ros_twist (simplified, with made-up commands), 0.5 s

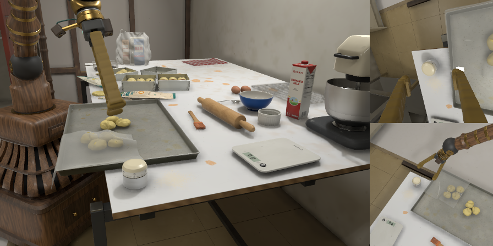R 888 -408 188, 42 -19 -89, -61 66 -43, 102. Camera 1364 -984 418, -41 84 -35, 90 44 1

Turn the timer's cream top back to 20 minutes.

twist: {linear: {x: -0.006, y: 0.004, z: 0.002}, angular: {x: -0.01, y: -0.02, z: 0.00}}
gripper: {position: 0.105}
